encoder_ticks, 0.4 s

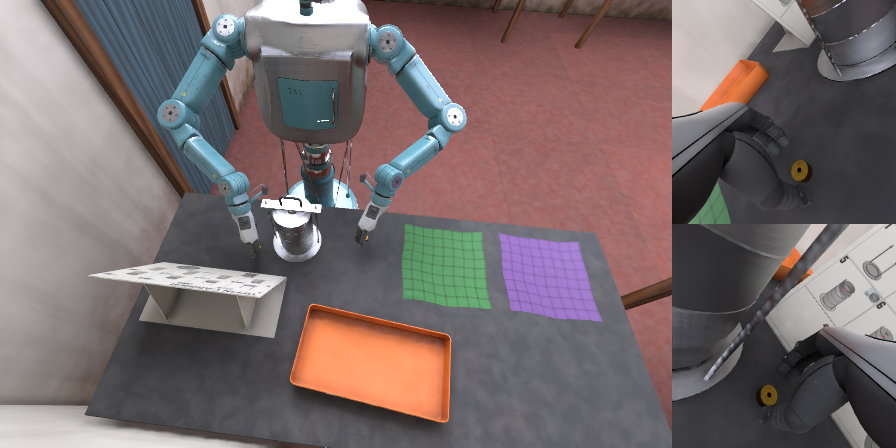R joints 65 34 -84 85 38 -49 48, 567 -142 38, 0 0 -100, 96 30 0, 44, tips 15 17 124, 21 76 125, 4 76 125. L joints 45 51 -63 103 39 -49 32, 495 224 38, 0 0 -100, -92 39 0, 55, tips 15 -12 125, 21 -82 126, 4 -82 125. Torso joints 341. Base. Camera 1022 147 965, -51 -2 -86, -7 100 2
2789,2431,1097,3011,2481,1490,2595,44,15,17,124,21,76,125,4,76,125,2559,2629,1333,3218,2490,1487,2408,55,15,-12,125,21,-82,126,4,-82,125,341,0,0,2048

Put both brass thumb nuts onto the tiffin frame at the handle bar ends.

2784,2428,1097,3027,2469,1480,2606,45,15,17,124,21,76,125,4,76,125,2542,2651,1337,3241,2483,1493,2419,55,15,-12,125,21,-81,126,4,-82,125,341,6,-1,2044
